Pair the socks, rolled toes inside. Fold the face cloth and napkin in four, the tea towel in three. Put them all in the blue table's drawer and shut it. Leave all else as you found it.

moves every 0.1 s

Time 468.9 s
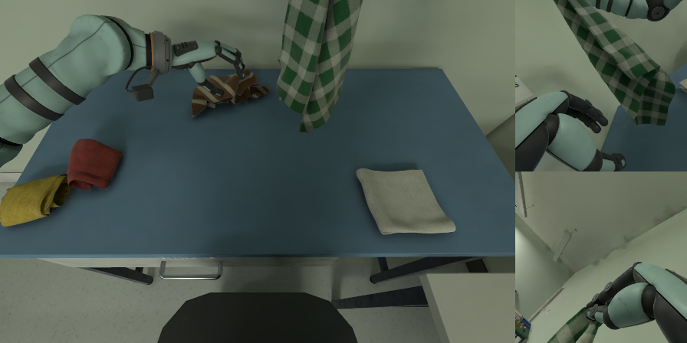C559 R524484339409542500458409501000t514536604i518542605m504532602e590543300 L487573348553585505423550461037t513485604i518435605m504434605e395564287 E500548

L507493498484501500500t500497500i500503500m500501500
L506493497484501499500t499503500i500499500
L506493497484500499500t499507501
L506493498484500498500
L506494498484500498500
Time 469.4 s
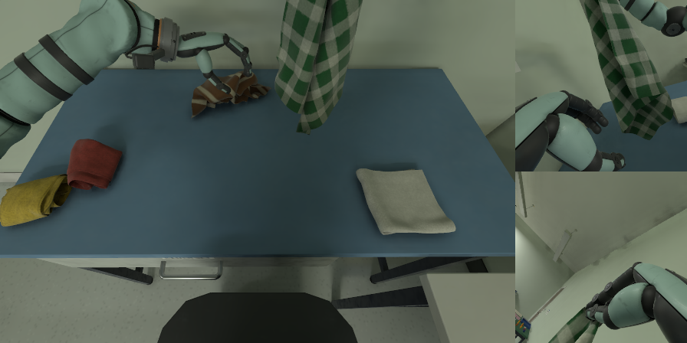C559 R524484339409542500458409501000t514536604i518542605m504532602e590543300 L490570346554581478423538448037t513486605i518436605m504436605e400559292 E500548

L506495498484499497500
L506495498484498497500
L506495497485498497500
L506494497485498496500
L505494497485498495500
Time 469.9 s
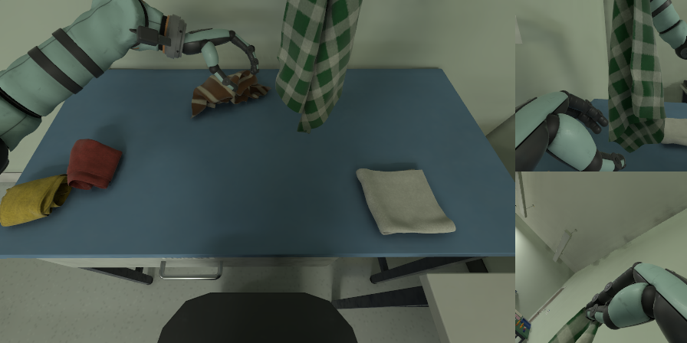C559 R524484339409542500458409501000t514536604i518542605m504532602e590543300 L494568345560567457427525436037t512486605i518436605m504436605e403558295 E500548

L505495497485497495500
L505496498485497494500
L505495497485497494500e507512501
L505495497485496494500e507516499
L505496497486496494500e506517498
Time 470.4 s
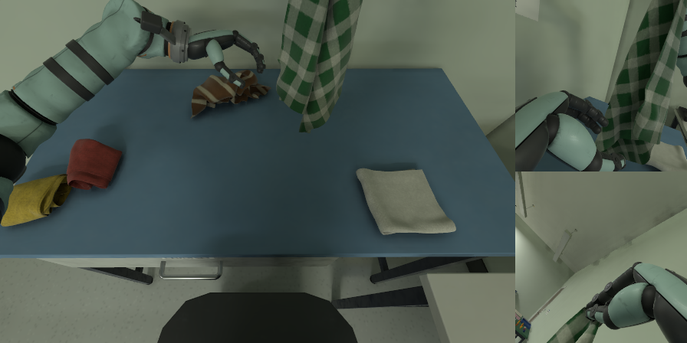C559 R524483339409542500458409501000t514536604i518542605m504532602e590543300 L497565344570546445433512426037t512486605i518436605m504436605e406563295 E500548

L505496496486495493500e504514497
L505496496486495493500e504515496
L504496496487495493500e505516496
L504497496488495493500
L504497497491497494500
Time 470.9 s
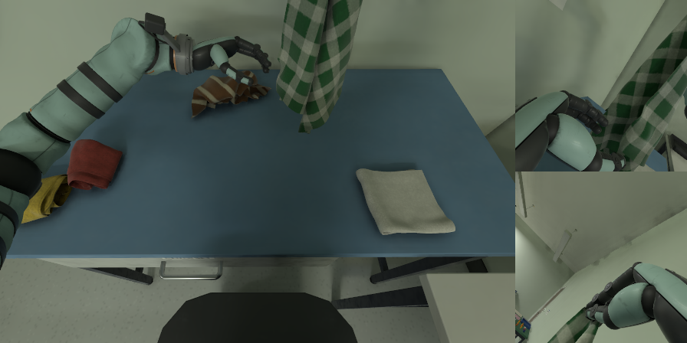C559 R524484339409542500458409501000t514536604i518542605m504532602e590543300 L500563342579522443441501419037t512486605i518436605m504436605e407570293 E500548

L502497498494498496500
L501497498497498498500
hold
hold
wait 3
L502499498
